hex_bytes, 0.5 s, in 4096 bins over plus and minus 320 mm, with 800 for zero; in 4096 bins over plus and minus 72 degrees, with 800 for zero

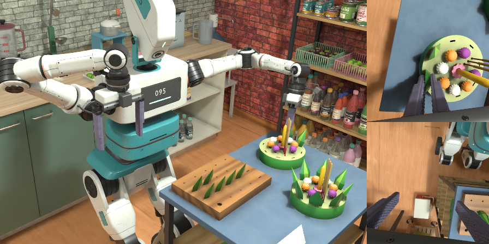R -170 646 1129, 0 100 0, 75 0 66, 128. L 452 838 1548, -11 97 -23, -39 -25 -89, 12. Base. Camera 1752, 1 46 89, 100 -3 0

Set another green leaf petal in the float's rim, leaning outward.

8008008008008008000008008047F1800800800D3B800800800
